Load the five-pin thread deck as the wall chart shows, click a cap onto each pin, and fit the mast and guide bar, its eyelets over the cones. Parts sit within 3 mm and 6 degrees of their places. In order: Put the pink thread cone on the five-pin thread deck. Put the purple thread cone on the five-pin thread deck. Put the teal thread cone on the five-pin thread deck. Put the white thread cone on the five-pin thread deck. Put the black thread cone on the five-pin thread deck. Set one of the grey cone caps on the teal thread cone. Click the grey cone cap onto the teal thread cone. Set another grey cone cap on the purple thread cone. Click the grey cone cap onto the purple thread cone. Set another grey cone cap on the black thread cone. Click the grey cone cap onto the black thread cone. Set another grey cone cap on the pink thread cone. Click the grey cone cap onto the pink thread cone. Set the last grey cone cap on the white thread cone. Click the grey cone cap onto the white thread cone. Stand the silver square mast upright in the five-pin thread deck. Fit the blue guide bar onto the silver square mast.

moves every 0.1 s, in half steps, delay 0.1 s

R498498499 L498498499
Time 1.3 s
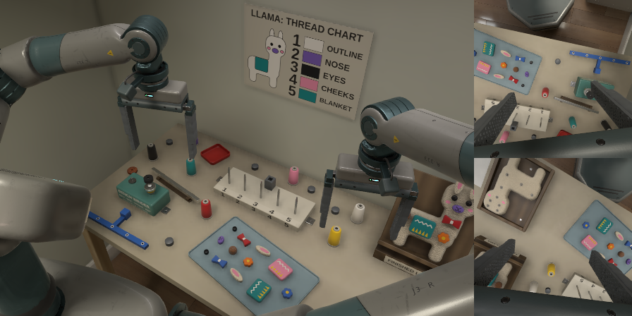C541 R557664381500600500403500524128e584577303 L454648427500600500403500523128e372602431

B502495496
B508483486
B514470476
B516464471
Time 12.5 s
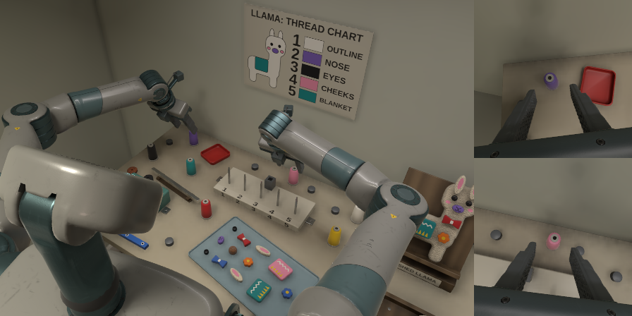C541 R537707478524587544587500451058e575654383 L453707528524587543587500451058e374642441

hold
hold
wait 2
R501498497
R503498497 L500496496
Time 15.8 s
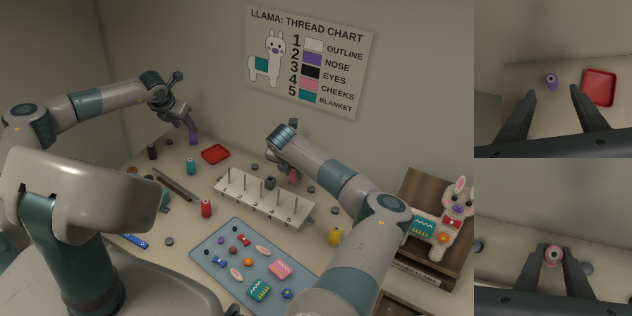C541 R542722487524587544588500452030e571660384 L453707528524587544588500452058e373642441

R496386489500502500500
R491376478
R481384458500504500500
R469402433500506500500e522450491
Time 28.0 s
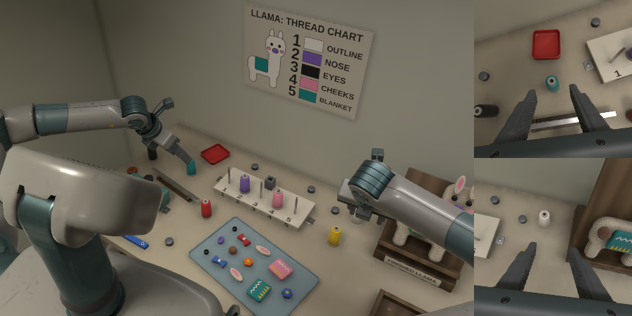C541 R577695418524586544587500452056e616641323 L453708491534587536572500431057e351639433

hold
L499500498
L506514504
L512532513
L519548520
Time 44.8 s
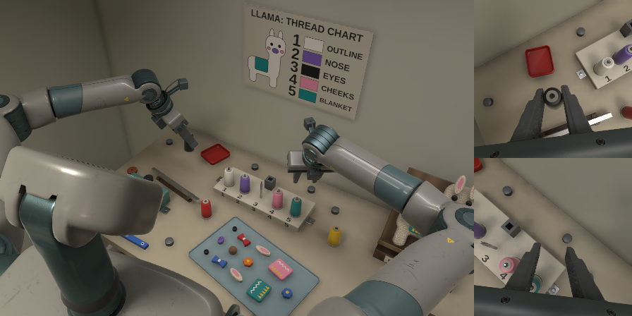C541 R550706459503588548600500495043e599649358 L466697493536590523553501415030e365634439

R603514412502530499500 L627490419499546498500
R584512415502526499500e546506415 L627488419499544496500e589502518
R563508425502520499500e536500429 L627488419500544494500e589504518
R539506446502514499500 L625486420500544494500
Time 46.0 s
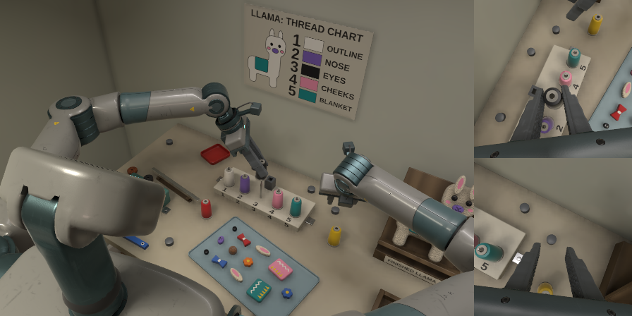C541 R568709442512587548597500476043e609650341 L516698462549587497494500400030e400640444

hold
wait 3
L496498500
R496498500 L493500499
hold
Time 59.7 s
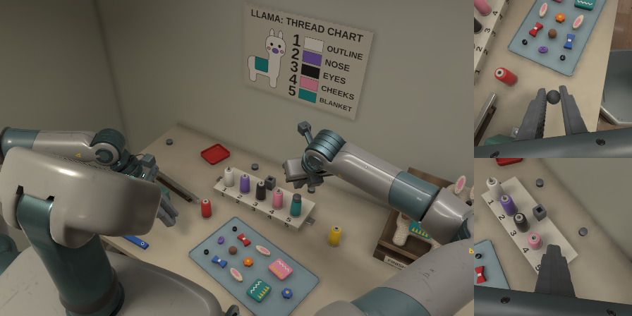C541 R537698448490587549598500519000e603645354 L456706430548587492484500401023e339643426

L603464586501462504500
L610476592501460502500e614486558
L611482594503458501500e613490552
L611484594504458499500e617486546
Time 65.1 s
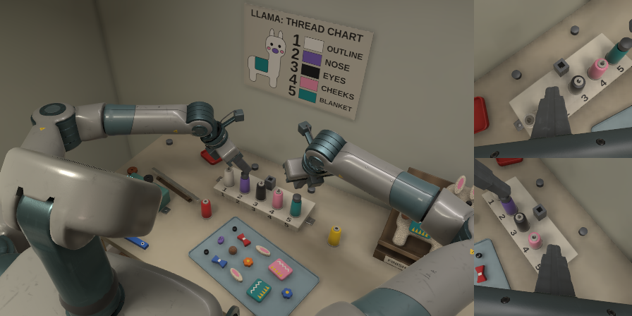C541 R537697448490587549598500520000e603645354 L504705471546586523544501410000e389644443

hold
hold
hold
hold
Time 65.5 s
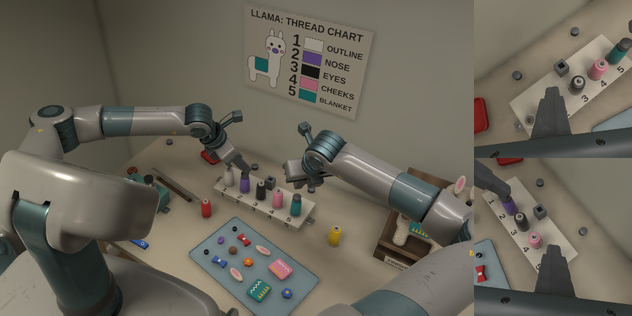C541 R537698448490587549598500520000e603645354 L504705471547585524544501410000e388645443

R513510516500510500510 L499532498
R525520531498520501523 L498508501496500506510
R540532546498534501500 L499484513496494506509
R548536556498542501515 L500466532497486503524
R554538560499548498500 L500476560499474503500
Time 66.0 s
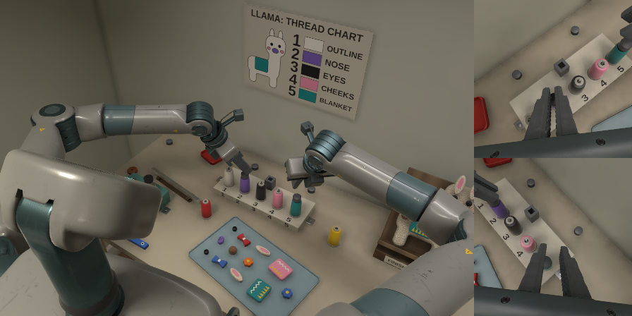C541 R542702453496587549600501508036e600648357 L504705472545587523545500411008e390643444

R556536559502548499506 L500494575500464500528
R548532550504542499500e471516535 L499522584500460500500e544506502
R537528539504532499500 L499536589502460499506
R522518523502520499500 L501534577502466499500
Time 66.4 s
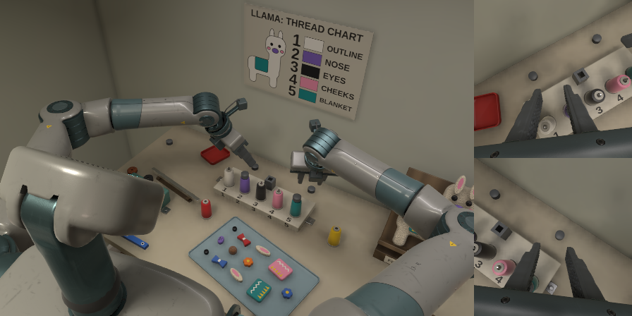C541 R550708463508587549598501483044e596650362 L504705485539587530561499421044e396642444

R511508511 L500528558502474499500
R503500503 L501514534502484499500
hold
L498500505502496499500
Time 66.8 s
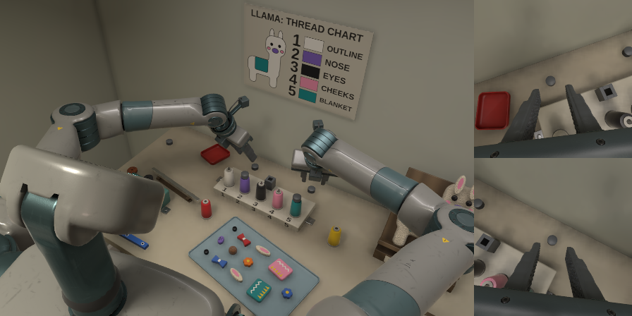C541 R553709465511587548597501477044e595651363 L504709494535587535571500430044e400644444

hold
hold
hold
hold
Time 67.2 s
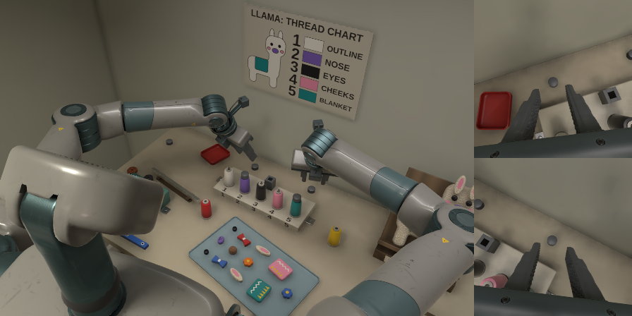C541 R553709465511587549597500477044e595651364 L504709495535587536572500431044e400644444

hold
R496498500
hold
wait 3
R499498496 L506516504
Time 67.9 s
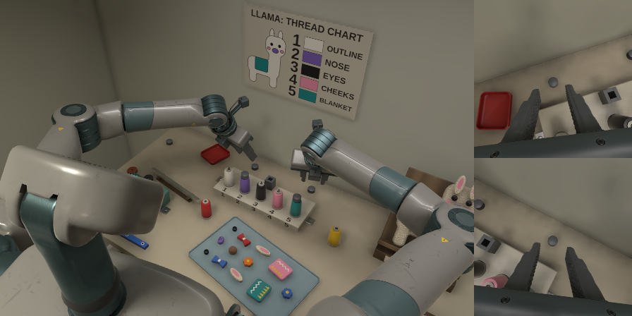C541 R552709465511587549597500477044e595651364 L504709495535587536572500431044e400644444

L514536514
L522556522
L526566526
L524566527
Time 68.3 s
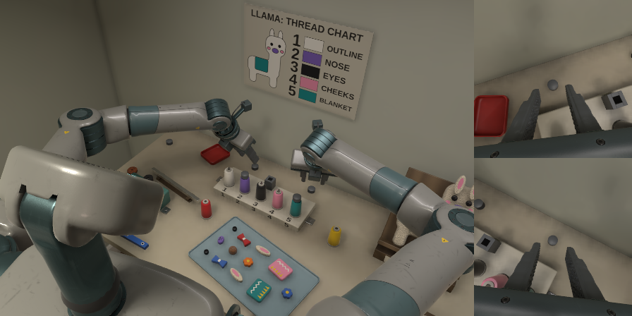C541 R552709465511587549597500477044e595651364 L507717498535587536572500431044e405649443

L524562523
L519554520
L517544517
L509528512
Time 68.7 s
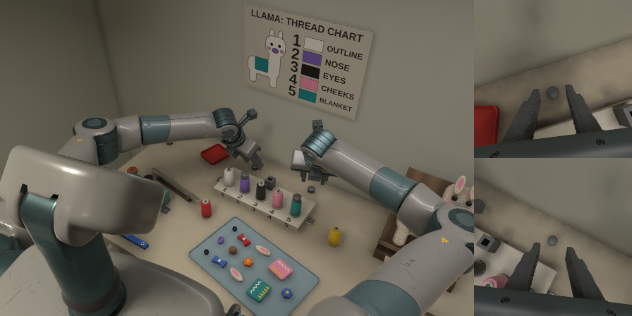C541 R552709465511587549597500477044e595651364 L511726502535587536572500431044e411655442

hold
L500504500
hold
hold
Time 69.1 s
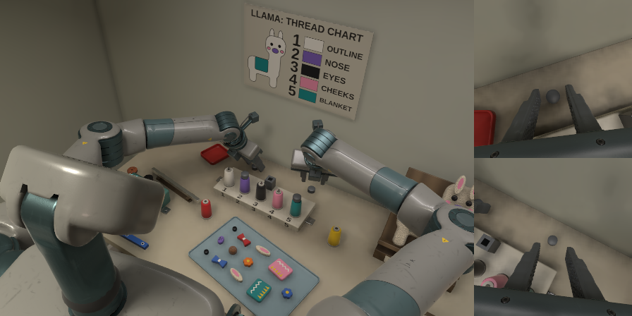C541 R552709465511587549597500477044e595651364 L512728502535587536572500431044e412656441

hold
L497498499500500500460
L497498499500500500460
L497496499500500500471
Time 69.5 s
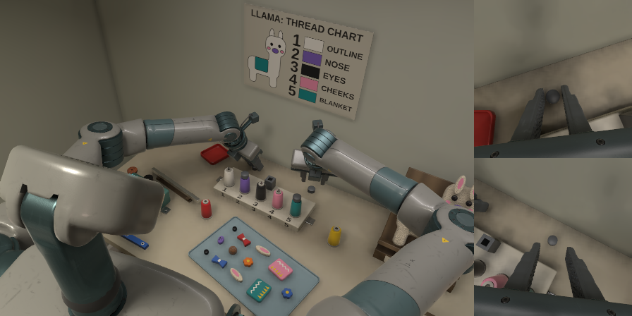C541 R552709465511587549597500477044e595651364 L512728503535587536572500431023e412656441

hold
L499484498
L499460498
L499428498
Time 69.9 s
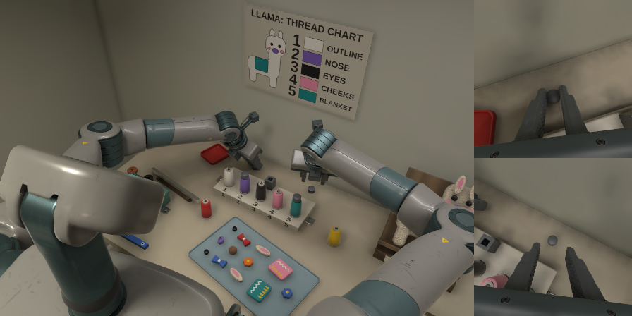C541 R552709465511587548597500477044e595651364 L512727503535587536572500431023e412655442

L499396496
L499378486500504500500
L499374466500508500500
L503390436498516501500
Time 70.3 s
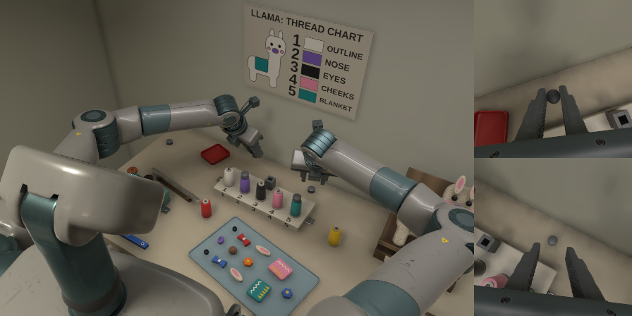C541 R552709465511587549597501477044e595651364 L512709501535586536571500430023e410646443

L505416405499522503500e472452505
L506446381498530501500e467468504
L509470365498534501500e467484503
L507488361498534501500e468494502
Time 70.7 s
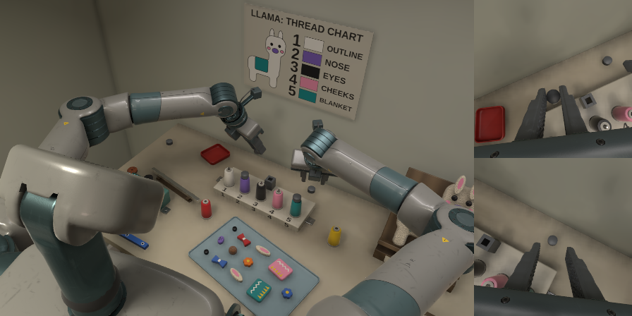C541 R552709465511587549597501477044e595651364 L513698485539587531561501420023e404639444

L508500363498534501500
L505514384500530500500
L504526414499522498500
L503528447
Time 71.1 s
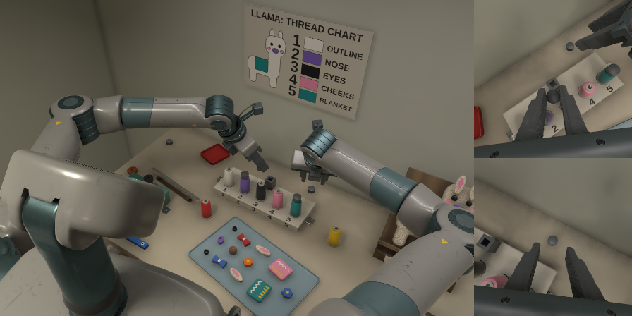C541 R552709465511587549597501477044e595651364 L515700466544587524547501412023e400640444

L500522474497506499500
hold
L498502494500502500500
hold
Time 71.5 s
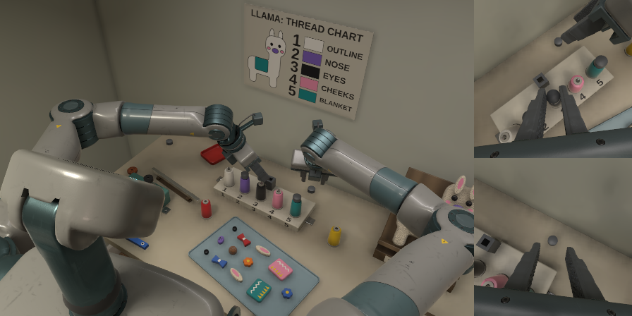C541 R552709465511587549597500477044e595651364 L515703463545587522544500410023e400642444

hold
L499508498
L500520500
L499528498
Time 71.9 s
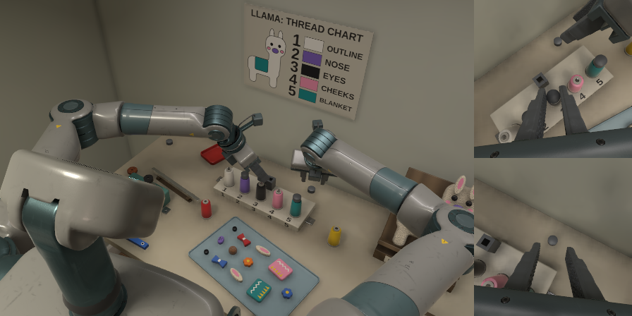C541 R552709465511587549597500477044e595651364 L515704463545587522544500410023e400642444

L497526499
L497518499
hold
L499502498
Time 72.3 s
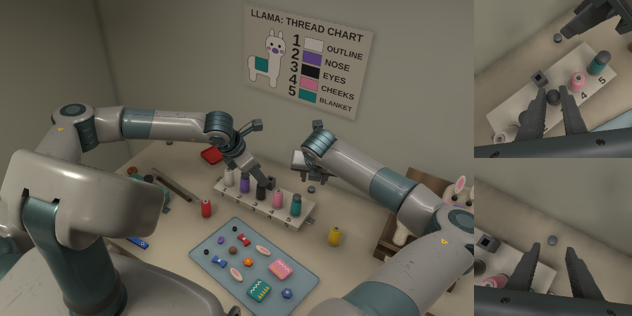C541 R552709465511587549597500477044e595651364 L515708463545587522544500410023e400645444

hold
hold
L499498498500500500510
hold
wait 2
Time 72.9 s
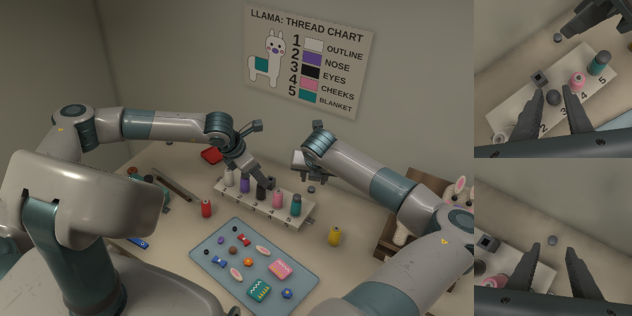C541 R552709465511587549597500477044e595651364 L515708463545587522544500410033e400645444

L500488500
L504468500
L505460502
L504468500
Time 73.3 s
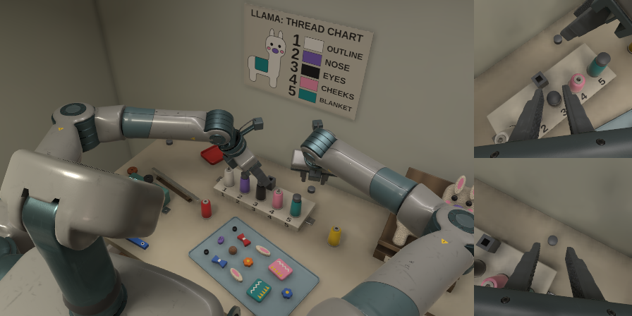C541 R552709465511587549597500477044e595651364 L516704463545587522544500410033e400643444

hold
hold
hold
L497498499500500500467
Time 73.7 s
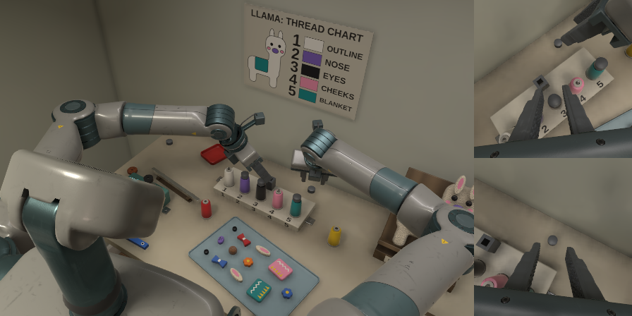C541 R552709465511587549597500477044e595651364 L516703463545587522544500410033e401642444

hold
hold
hold
L499500498
L499510498
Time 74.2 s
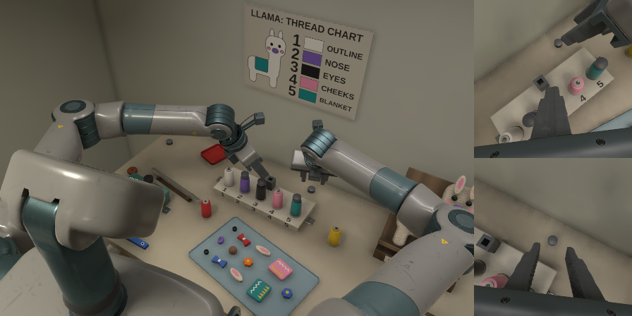C541 R552709465511587549597500477044e595651364 L516703463545587522544500410000e401642444

L499524498
L499534498
L497538499
L497544497
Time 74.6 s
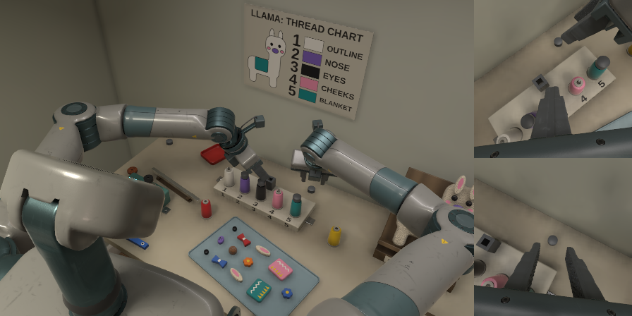C541 R552709465511587549597500477044e595651364 L516705463545586522544500410000e401644444

L497554497
hold
L497554497
hold
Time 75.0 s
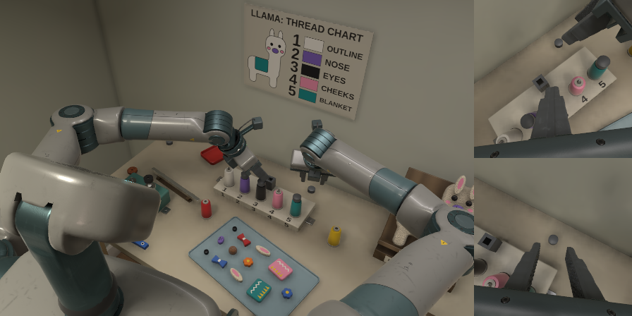C541 R552709465511587549597500477044e595652364 L516705463547585524544501410000e400645444

hold
hold
R503520514 L497536497
R508538525 L497518497
R510558535 L499492496e509482501
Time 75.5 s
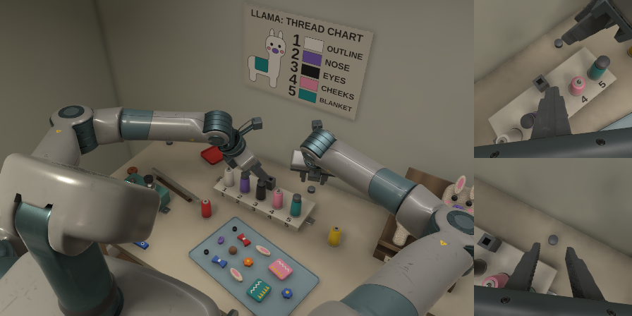C541 R552710466511587549597500477044e594653365 L516705463547585523544501410000e400645444

R511564539 L499468496
R509564538501500497500 L499454496
R506558532 L498446494
R504550526 L495460493
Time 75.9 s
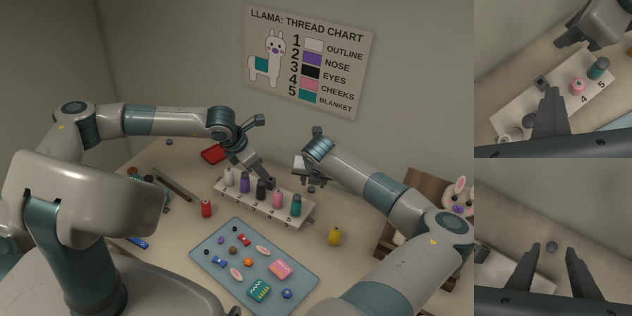C541 R554721472511587548597500476044e591658367 L516702464545587522544500410000e401640444

R504546522
R505530517
R501518508 L500496500
hold
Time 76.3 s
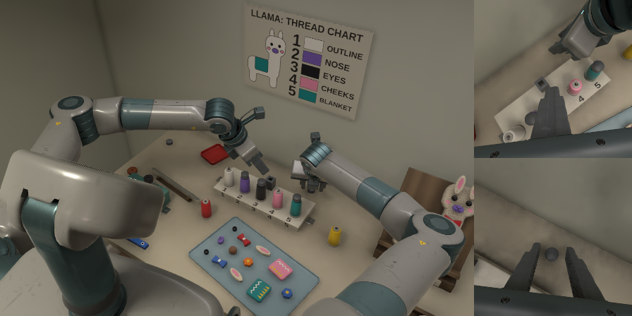C541 R555728476512587548597500476044e588661369 L516698463545587522544500410000e401639444

hold
hold
hold
R500498500500500500460
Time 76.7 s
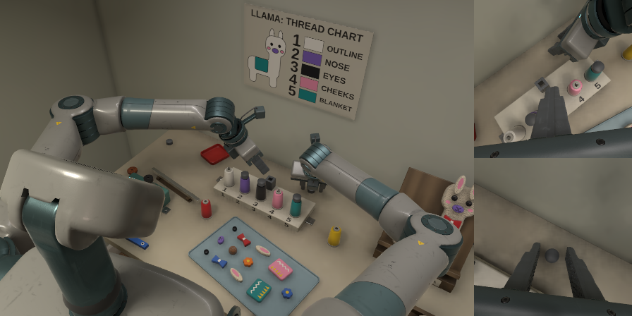C541 R555729476512587549597500476044e588662369 L516698463545587522544500410000e401639444

R500498500500500500460
R497496499500500500460
R497496499500500500490
R497484499500500500490 L486500508500496500510
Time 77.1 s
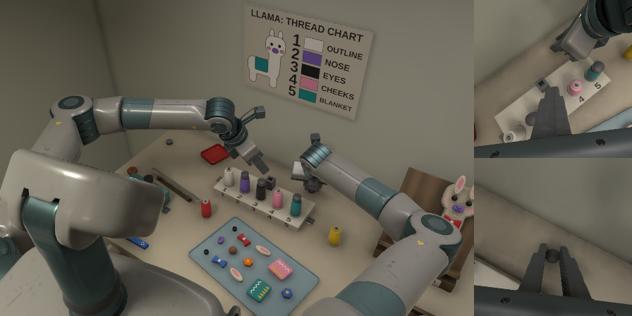C541 R555729476512587549597500476022e588661369 L516698463545587522544500410000e401639444

R499464498500500500490 L466504522500490500506
R499434498 L438508544499482503503
R497406497 L413510563497476503500
R488386492500498500500e509440505 L395512576497470503504
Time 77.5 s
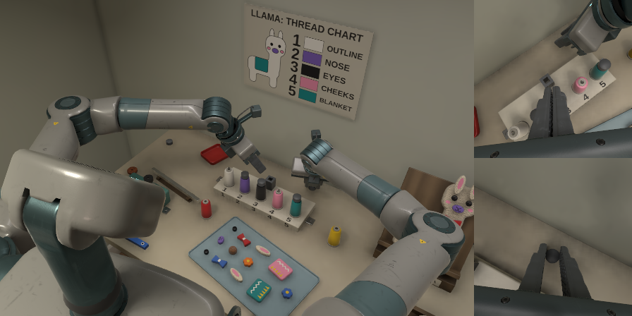C541 R555723476512587549597500476022e589658369 L510699467543587524549500413008e395640444

R477378486500492500500e509434505 L387514584497466503500
R456388470498482501500 L383516585497466503505
R434412453496472501500 L381516586497466503500e437500493
R413440440498464501500 L381514586499464503505
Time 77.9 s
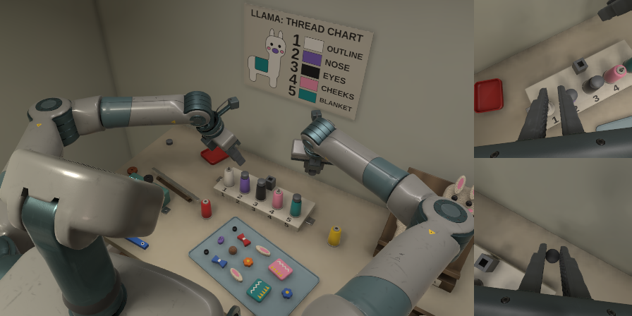C541 R551704474509587549598500482022e592648369 L493701481537588530564499423018e384640443

R402466432498458501500 L381512586499464503500
R398484429500456500500 L382512588501464502505
R399500431500458500500 L382514588501464502500
R413514440500464500500 L382514588503464501505
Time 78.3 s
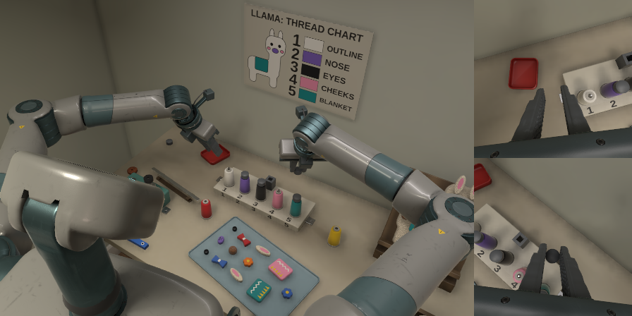C541 R536699463498587550600499504022e594647366 L474704495529589535578499437028e373641441

R437526456501474502500e502514495 L383514585503464501500
R463526472501484502500e502514495 L381514586504464500505
R481520486 L383512585504466500500
L383512585506466500504
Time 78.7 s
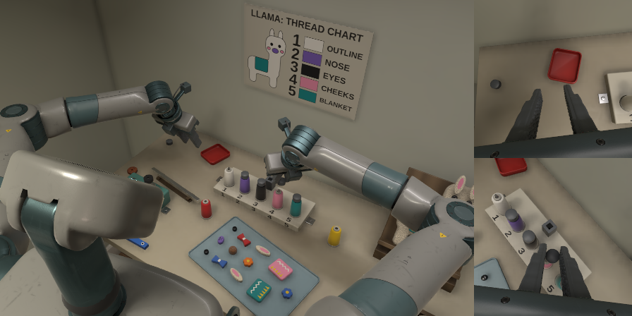C541 R526702457491587549598500518022e594649365 L455706510521589541589500454038e366642439

L387512584506466498500e472508490
L399512575506468498503e479508491
L418508559506474498500e490504497
L443504540504482499500
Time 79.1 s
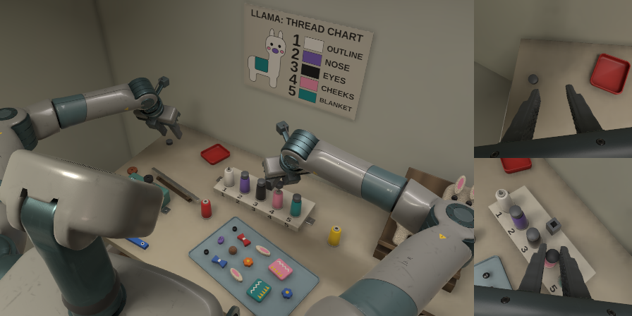C541 R525703457490587549598500519022e594649365 L438709523514587547596500471045e362643438

L468500522
R501496497
hold
hold
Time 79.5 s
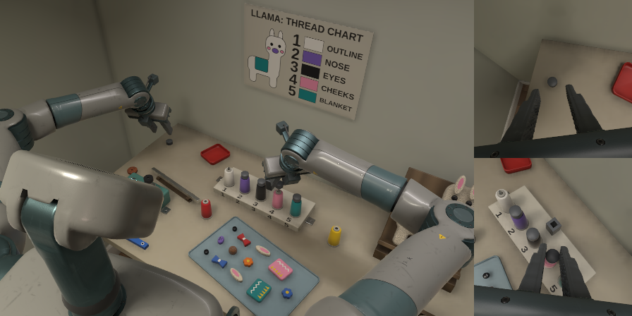C541 R525703457490587549598500519022e594649365 L432709527512587548597500476045e361643437

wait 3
R501498497 L503498497
R503498497 L505496496
hold
hold
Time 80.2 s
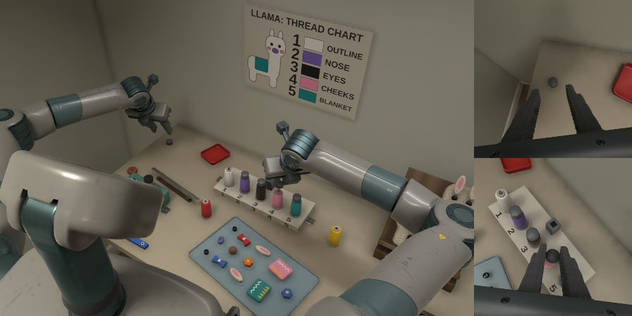C541 R526703456491587549598500519022e594649365 L433709527512587548597500476045e361643437

hold
hold
R499510496
R498520494
R498526494
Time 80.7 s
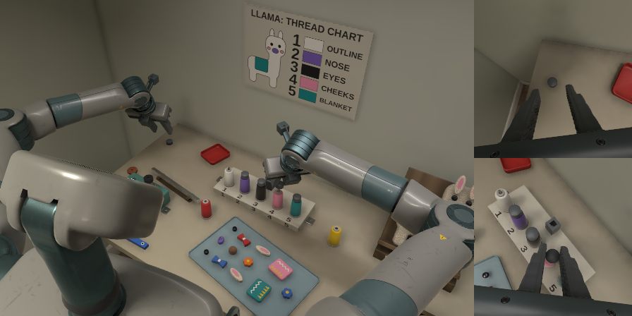C541 R526704456491587549598500519022e594650365 L433709527512587548597500476045e361643437

R499526496
R499518496
hold
hold
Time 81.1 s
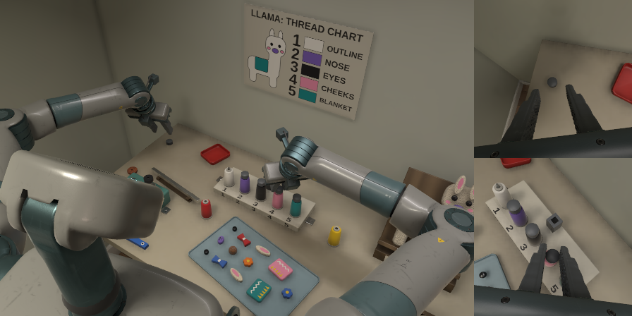C541 R525708456491586549598500519022e594652365 L433709527512587548597500476045e361643437

hold
R499500498500498500511
hold
hold
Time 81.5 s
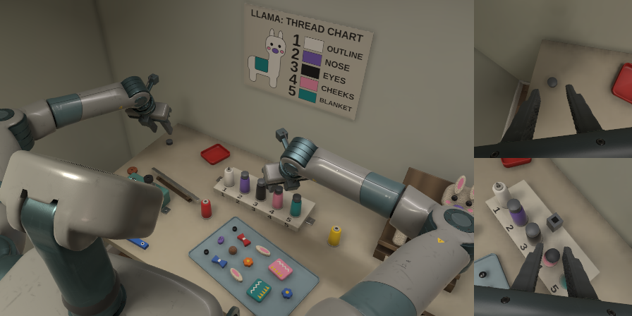C541 R525708456490587549598500520033e594652365 L433709527512587548597500476045e361643437

R501498497500500500500
R501494497
R500476500
R499458503
R499460503
